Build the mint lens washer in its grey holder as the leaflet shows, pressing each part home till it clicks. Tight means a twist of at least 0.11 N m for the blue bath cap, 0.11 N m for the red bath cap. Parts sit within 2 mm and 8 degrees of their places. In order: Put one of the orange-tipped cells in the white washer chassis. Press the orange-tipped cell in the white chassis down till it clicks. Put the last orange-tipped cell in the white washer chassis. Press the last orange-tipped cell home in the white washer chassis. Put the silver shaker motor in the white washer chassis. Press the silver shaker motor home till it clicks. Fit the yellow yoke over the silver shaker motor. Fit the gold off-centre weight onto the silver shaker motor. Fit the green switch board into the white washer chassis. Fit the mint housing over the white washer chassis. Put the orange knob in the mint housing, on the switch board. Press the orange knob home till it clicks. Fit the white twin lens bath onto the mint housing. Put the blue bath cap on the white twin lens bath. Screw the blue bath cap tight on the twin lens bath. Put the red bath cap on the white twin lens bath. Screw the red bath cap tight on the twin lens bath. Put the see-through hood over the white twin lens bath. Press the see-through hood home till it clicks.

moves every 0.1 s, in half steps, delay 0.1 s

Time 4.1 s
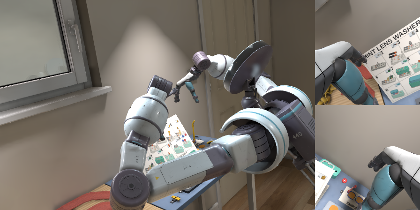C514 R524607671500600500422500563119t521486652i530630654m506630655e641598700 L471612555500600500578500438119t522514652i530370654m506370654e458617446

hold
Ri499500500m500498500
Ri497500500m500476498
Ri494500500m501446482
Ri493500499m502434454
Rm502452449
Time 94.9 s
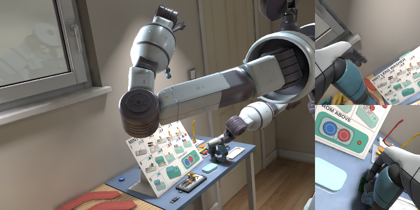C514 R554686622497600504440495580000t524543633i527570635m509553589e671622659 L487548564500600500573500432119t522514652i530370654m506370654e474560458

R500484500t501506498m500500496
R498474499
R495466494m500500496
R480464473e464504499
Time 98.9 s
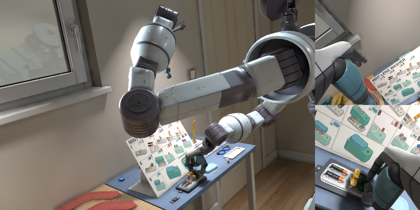C514 R519680581495600498432498573000t524543632i528570635m509556579e628636639 L487548563500600500573500432119t522514652i530370654m506370654e474560458

R500522500
R503524500501500498500
R503524500
hold
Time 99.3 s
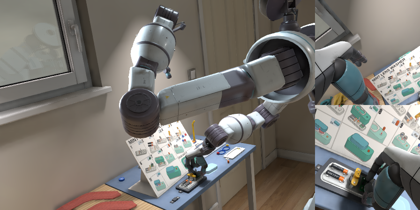C514 R519682581495600498432498574000t523542633i528570634m509556579e628636638 L487548563500600500573500432119t522514652i530370654m506370654e474560458

hold
R503522500
hold
hold
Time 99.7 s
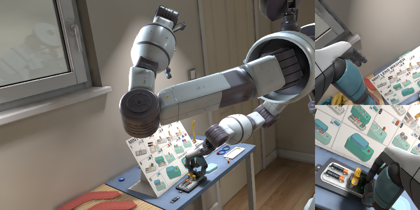C514 R519682581494600499432497574000t523542633i528570633m509556579e628637638 L487548563500600500573500432119t522514652i530370654m506370654e474560458

R503512500
R500504500500500500500e499496502
R500502500
R500502500t502508497i501493498
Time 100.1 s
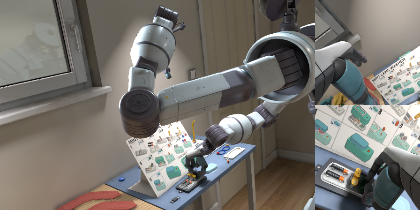C514 R519681581494600499432496574000t523542633i528569634m509556579e628637639 L487548563500600500573500432119t522514652i530370654m506370654e474560458

Rt500503499i500498499
Rt500500499i500501499
Rt500499500
Rt500499500i500501500
Rt500499500i500502500
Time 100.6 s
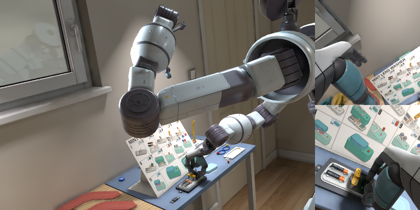C514 R519681581494600499432496574002t523541633i528570633m509556579e628636639 L487548563500600500573500432119t522514652i530370654m506370654e474560458

R500496500t500499500
R500474500t500499500
R500444500
R500418500t501500500i499502501m500499506e473478513
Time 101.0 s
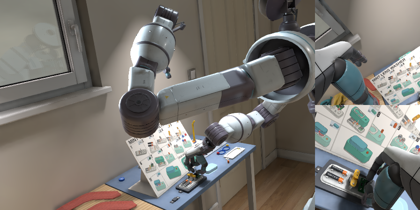C514 R519678581494600499432497573004t523540633i528572634m509556579e627636639 L487548564500600500573500432119t522514652i530370654m506370654e474560458

R500408497m500500507e468474514
R498428499t501501500i499502501m500500507e473480510
R500460500m500500507
R500486500i500501501m500499506
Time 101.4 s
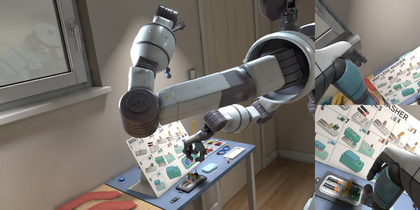C514 R519662581494600499432496574004t524541633i527574635m509556586e623632641 L487548563500600500573500432119t522514652i530370654m506370654e474560458

Rm500500503
Rm500500502
Rm500499502
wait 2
Rt500498502i499504502m500500501
Rt500483514i498524508m499506515
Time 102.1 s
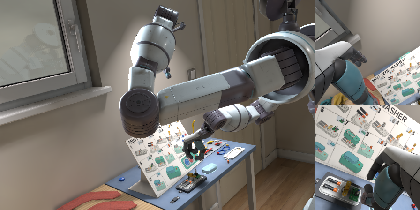C514 R519661581494600499432497574003t524541633i527575635m509554593e622631641 L487548563500600500573500432119t522514652i530370654m506370654e474560458

Rt499451517i499549508m497534540
Rt496430503i503563499m497572543
Rt496436485i505551491m498592522
Rt497461480i504536486m500571499
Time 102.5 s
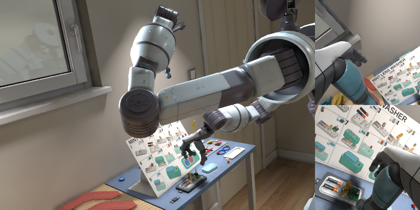C514 R519661581494600499432497574063t524509651i525612645m506572624e622631641 L487548563500600500573500432119t522514652i530370654m506370654e474560458

Rt500484486
Rt501495494i501509495m500513494
hold
R500488500t501507507i500497503m500498503
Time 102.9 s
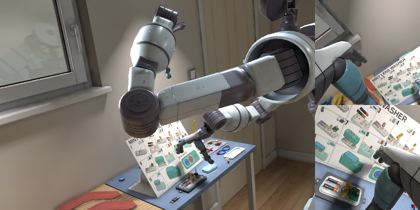C514 R519661581494600499432497574119t521456631i530659631m506658632e622631641 L487548563500600500573500432119t522514652i530370654m506370654e474560458

R500462500t500512511i500493507m500493508
R498428506501494498500i500490509m500490510e477474515
R495400514501488498500t500505504i500490509m500490509e470456528
R491386526502480497500i500495505m500495504e471442541
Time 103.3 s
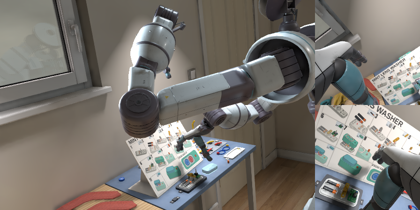C514 R519654581494600499431497573119t521466640i530653637m505653639e619629643 L487548563500600500573500432119t522514652i530370654m506370654e474560458

R489386536502472497500i500496503m500497502e481434550
R488392548504462495500t500501500e496426561
R485402556505454496500t500502501e513422568
R483414564505450496500t500502501e527422569
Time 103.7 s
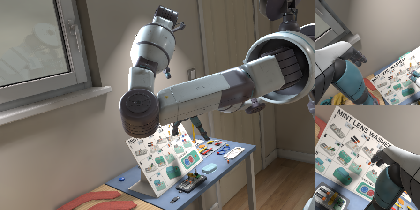C514 R517631588497600500419497558119t522467641i530646643m506647644e615616653 L487548563500600500573500432119t522514652i530370654m506370654e474560458

R480424569505446496500t500501500i500498501m500498501e537424566
R476430574505444496500i500500501m500500501
R471438578506444499500t500501500
R466446581506446499500i500501500m500501500
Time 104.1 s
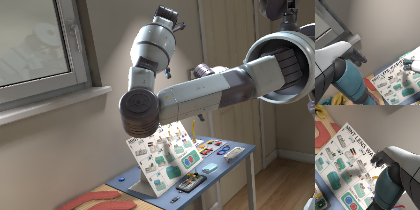C514 R513614602499600505403498523119t522470642i530645644m506646644e621600666 L487548564500600500573500432119t522514652i530370654m506370654e474560458

R460454587507446500500
R457460590507446500500
R453468592508448503500
R449472594508450503500
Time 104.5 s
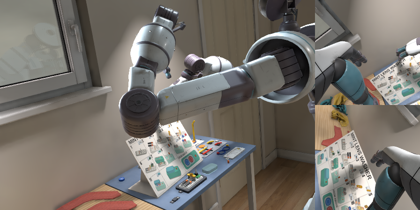C514 R507605617497600509401498489119t522471642i530646644m506647645e626588673 L487548563500600500573500432119t522514652i530370654m506370654e474560458

R448472593508452503500
R445470591508452506500
R444468588510452507500
R445470586510456507500e457464494
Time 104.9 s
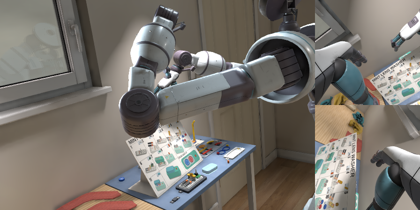C514 R495598638491599513413499450119t522471642i530646644m506647645e624582674 L487548564500600500573500432119t522514652i530370654m506370654e474560458

R445476584510458507500
R452502574508464506500
R464536558506474505500
R476568540505484504500
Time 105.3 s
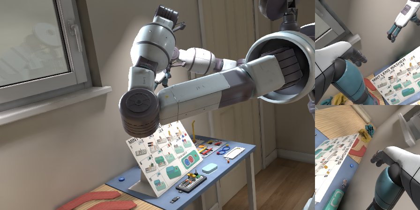C514 R483594655482597515433499426119t522471642i530646644m506647645e614576672 L487548563500600500573500432119t522514652i530370654m506370654e474560458

R488592523
R497612510502498501500e514550491
R500624503e518554488
R502632501e516558484
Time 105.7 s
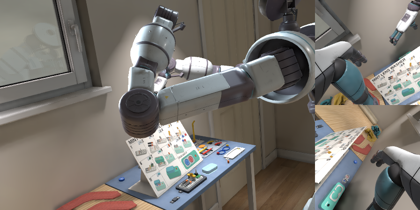C514 R480612661480597515438499421119t522471642i530646644m506647645e613583669 L487548564500600500573500432119t522514652i530370654m506370654e474560458

R500634500e514560481
R500634500e509560477
R499634502e504558474
R495628504e498552472
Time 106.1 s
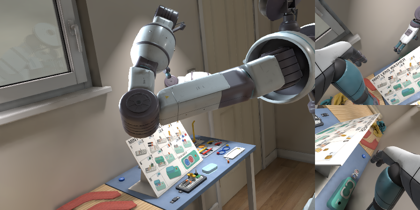C514 R480639661480597515438499421119t522471642i530646644m506647645e615595665 L487548563500600500573500432119t522514652i530370654m506370654e474560458

R493622507e491546471
R490602510e485536472
R490576510e483524476
R491544509e487512483
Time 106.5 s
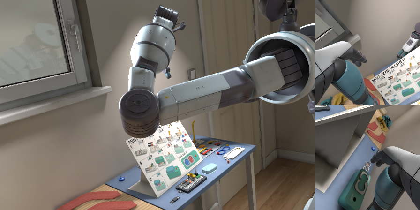C514 R479665662480597514439499421119t522471642i530646644m506647645e613605659 L487548564500600500573500432119t522514652i530370654m506370654e474560458

Re494504491
R500506500
hold
hold
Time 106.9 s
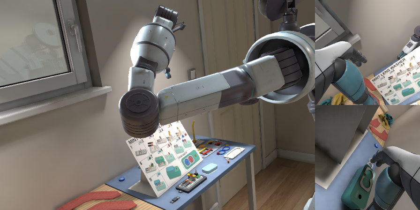C514 R478670664479597515439499421119t522471642i530646644m506647645e611606657 L487548563500600500573500432119t522514652i530370654m506370654e474560458

R492504497
R485506494500502500500
R477514491
R475520490500502503500
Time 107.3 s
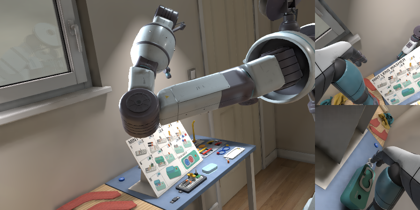C514 R476671663480597515438499421119t522471642i530646644m506647645e609606656 L487548564500600500573500432119t522514652i530370654m506370654e474560458

R481528492
R492532497
R498530499500500500500
R500524500
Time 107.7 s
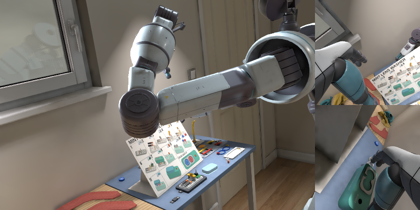C514 R473677661479597515438498422119t522471642i530646644m506647645e605608652 L487548563500600500573500432119t522514652i530370654m506370654e474560458

R500518500
R498510499
R500504500
hold
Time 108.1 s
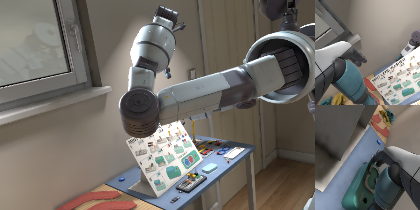C514 R473680662479597515438498422119t522471642i530646644m506647645e605609651 L487548564500600500573500432119t522514652i530370654m506370654e474560458

hold
hold
Rt500503503i500494504m500495503
Rt500505504i500493505m500494504
Ri500493505m500494504
